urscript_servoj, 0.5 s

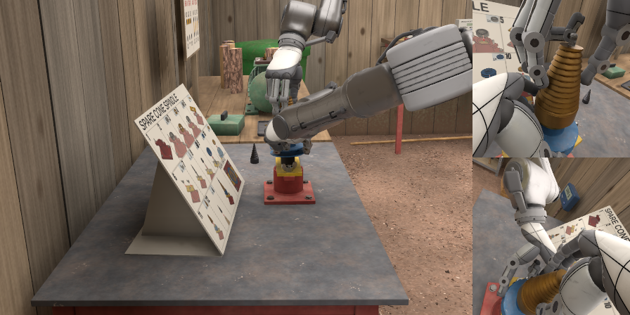R joints 112 52 -127 116 85 -9 23, 616 -79 211, 0 0 -100, 44 90 0, 42, tips 14 22 134, 25 80 135, 7 80 136, -11 44 71. L joints 69 42 -87 87 -89 10 -136, 608 -74 123, -22 -68 -70, -93 35 -5, 43, tips 12 -13 133, 26 -95 135, 7 -49 67, -11 -47 60. Torso joints 710. Base. Camera 665 1177 474, 6 -96 -29, -100 -5 -3
servoj([1.9615, 0.9107, -2.2121, 2.0228, 1.4854, -0.1556, 0.4035]) # right
rq_move(152) # right
set_thumb([0.014, 0.022, 0.134]) # right
set_index([0.025, 0.080, 0.135]) # right
set_middle([0.007, 0.080, 0.136]) # right
set_ring([-0.011, 0.044, 0.071]) # right
servoj([1.2030, 0.7298, -1.5196, 1.5106, -1.5511, 0.1678, -2.3667]) # left
rq_move(149) # left
set_thumb([0.012, -0.013, 0.133]) # left
set_index([0.026, -0.095, 0.135]) # left
set_middle([0.007, -0.049, 0.067]) # left
set_ring([-0.011, -0.047, 0.060]) # left
set_torso([0.710])
set_base([0.000, 0.000, 0.0000])

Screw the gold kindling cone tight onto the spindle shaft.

servoj([1.6580, 0.9520, -1.6791, 1.8264, 2.1285, -0.6690, -0.6389]) # right
rq_move(153) # right
set_index([0.025, 0.079, 0.135]) # right
set_middle([0.006, 0.079, 0.135]) # right
set_ring([-0.010, 0.044, 0.071]) # right
servoj([1.1995, 0.7271, -1.5159, 1.5041, -1.5335, 0.1788, -2.3828]) # left
rq_move(187) # left
set_thumb([0.005, -0.062, 0.117]) # left
set_index([0.022, -0.037, 0.117]) # left
set_torso([0.712])
set_base([0.000, 0.000, 0.0003])
